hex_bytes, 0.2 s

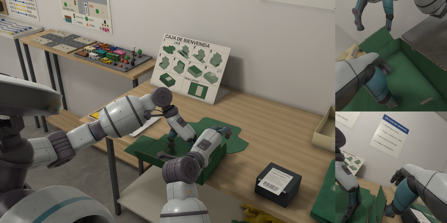R 160 741 965, 38 68 62, 54 -71 45, 85, tips 21 6 154, 30 111 155, 6 111 154. L 54 876 1096, 1 100 0, -83 1 56, 84, tips 19 -5 153, 29 -111 154, 6 -109 154. Base. Camera 898, -1 52 85, 100 1 0

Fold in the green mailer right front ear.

66D7E08437D97F87C54AC8008008008008008008008008008008008008008008004E5800800800800800800800800800800800800
